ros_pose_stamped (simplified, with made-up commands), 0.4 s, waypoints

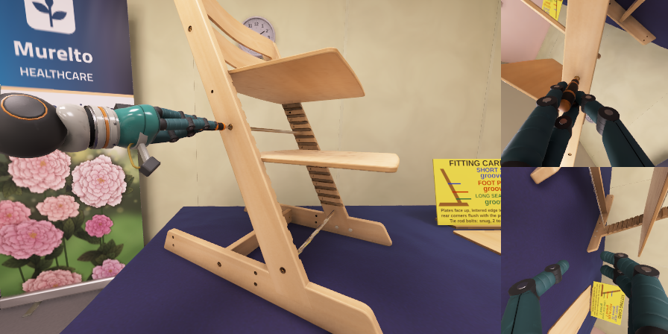R 485 -388 222, 83 25 -49, 47 15 87, 46, tips 0 -32 145, 12 31 147, -12 32 146. L 612 163 386, 85 -53 3, 47 72 -52, 0, tips 0 -7 148, 12 -34 158, -12 -13 157. Base. Head 5 7. Camera 200 9 364, 99 9 -13, 9 -100 0
right_pose: {position: {x: 0.4848, y: -0.3880, z: 0.2217}, orientation: {x: 0.511, y: 0.697, z: 0.402, w: 0.301}}
right_gripper: {position: 0.0462}
right_thumb: {thumb_x: 0.0000, thumb_y: -0.0319, thumb_z: 0.1454}
right_index: {index_x: 0.0115, index_y: 0.0313, index_z: 0.1467}
right_middle: {middle_x: -0.0115, middle_y: 0.0316, middle_z: 0.1463}
left_pose: {position: {x: 0.6120, y: 0.1627, z: 0.3865}, orientation: {x: 0.006, y: 0.698, z: -0.377, w: 0.609}}
left_gripper: {position: 0.0000}
left_thumb: {thumb_x: 0.0000, thumb_y: -0.0072, thumb_z: 0.1476}
left_index: {index_x: 0.0115, index_y: -0.0345, index_z: 0.1576}
left_middle: {middle_x: -0.0115, middle_y: -0.0133, middle_z: 0.1566}
base: {forward: 0.0000, left: 0.0000, turn_left: 0.000}
head: {pan: 0.094, tilt: 0.127}

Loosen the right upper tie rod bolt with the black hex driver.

right_pose: {position: {x: 0.4850, y: -0.3884, z: 0.2215}, orientation: {x: 0.512, y: 0.697, z: 0.403, w: 0.301}}
right_gripper: {position: 0.0463}
right_thumb: {thumb_x: 0.0000, thumb_y: -0.0316, thumb_z: 0.1455}
right_index: {index_x: 0.0115, index_y: 0.0311, index_z: 0.1467}
right_middle: {middle_x: -0.0115, middle_y: 0.0313, middle_z: 0.1462}
left_pose: {position: {x: 0.6131, y: 0.1619, z: 0.3865}, orientation: {x: -0.002, y: 0.697, z: -0.380, w: 0.608}}
left_thumb: {thumb_x: 0.0000, thumb_y: -0.0391, thumb_z: 0.1217}
left_index: {index_x: 0.0115, index_y: 0.0296, index_z: 0.1366}
left_middle: {middle_x: -0.0115, middle_y: -0.0292, middle_z: 0.1576}
base: {forward: 0.0002, left: -0.0001, turn_left: 0.000}
head: {pan: 0.092, tilt: 0.127}
